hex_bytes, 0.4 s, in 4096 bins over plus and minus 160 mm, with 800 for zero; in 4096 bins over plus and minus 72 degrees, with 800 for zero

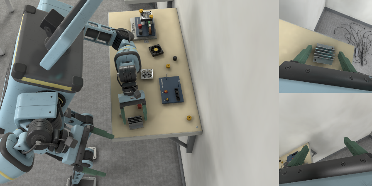R -129 930 421, 86 51 -9, -18 13 -98, 110. L -52 1243 730, 12 77 -63, -98 -1 -20, 82. Base. Camera 1272, -2 82 57, 100 3 0

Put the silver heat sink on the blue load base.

8008008008008008000007FF7FE8057F87F77F9984800800800
